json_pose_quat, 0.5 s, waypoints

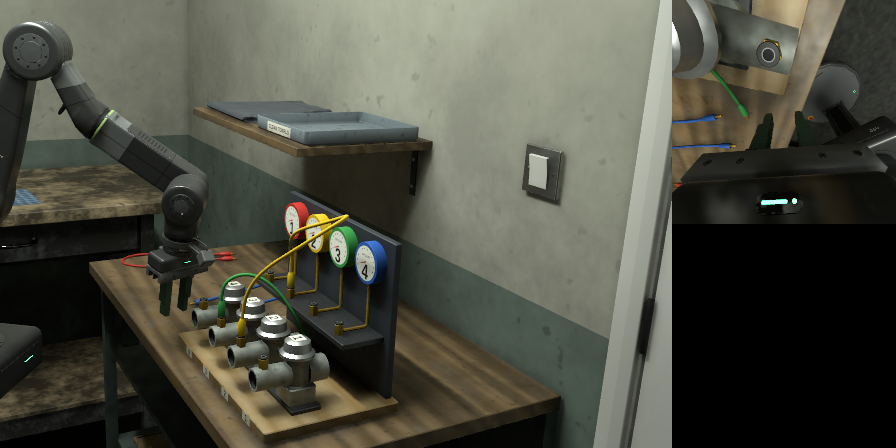R 479 55 72, -14 10 -98, -57 -82 0, 31. Base. Camera 954 -1321 648, -12 96 -27, 99 13 5
{"arm": {"position": [0.479, 0.055, 0.072], "rotation": [0.028, -0.951, 0.298, 0.082], "gripper": 0.031}, "base": [0.000, 0.000, 0.000]}

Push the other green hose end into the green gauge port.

{"arm": {"position": [0.528, 0.127, 0.049], "rotation": [-0.058, -0.923, 0.344, 0.161]}}
